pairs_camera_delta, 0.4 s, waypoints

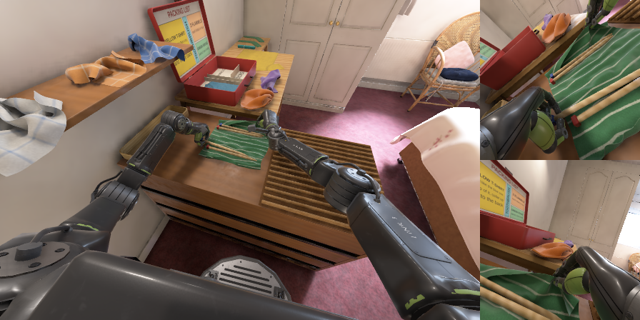R 95 -190 785, -29 -5 96, 24 -97 2, 0, tips 14 42 125, 21 51 126, 4 49 126, -12 47 122, -27 49 109. L -168 -84 764, 6 63 77, -36 73 -58, 1, tips 17 -35 106, 19 -57 107, 7 -45 63, -10 -42 56, -22 -42 51. Base. Head 12 50. Camera 1234, 0 -64 -77

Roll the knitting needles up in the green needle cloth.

R: position x=+0 y=+0 z=+0 rotation rx=+0.0 ry=+0.7 rz=+0.1 thumb thumb_x=+3 thumb_y=+19 thumb_z=-8 index index_x=+0 index_y=-11 index_z=-5 middle middle_x=+1 middle_y=-6 middle_z=-3 ring ring_x=+0 ring_y=+0 ring_z=+0 little little_x=+0 little_y=+0 little_z=+0 | L: position x=+1 y=-9 z=-6 rotation rx=+0.4 ry=+0.0 rz=+0.0 grip=-1 thumb thumb_x=+1 thumb_y=-6 thumb_z=-3 index index_x=+1 index_y=+6 index_z=-3 middle middle_x=+0 middle_y=+1 middle_z=+1 ring ring_x=+0 ring_y=+0 ring_z=+0 little little_x=+1 little_y=+1 little_z=+0 | base forward=+0 left=+0 turn_left=+0.0 | head pan=-0.1 tilt=+0.0
